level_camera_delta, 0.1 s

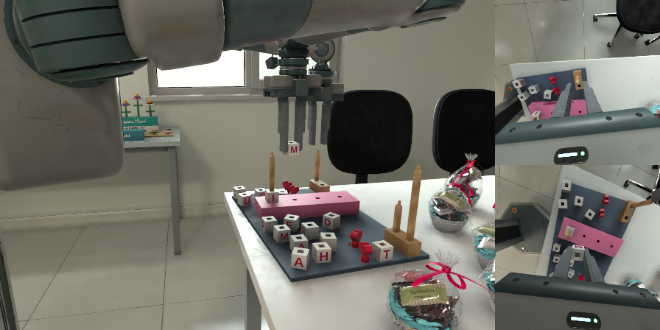R 104 176 843, 0 100 0, 92 0 39, 28. L 210 203 1051, 0 100 0, 96 0 27, 27. Base. Camera 1151, 0 26 97, 100 0 0

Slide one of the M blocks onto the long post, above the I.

R468485510500521500473 L500500500500500500500
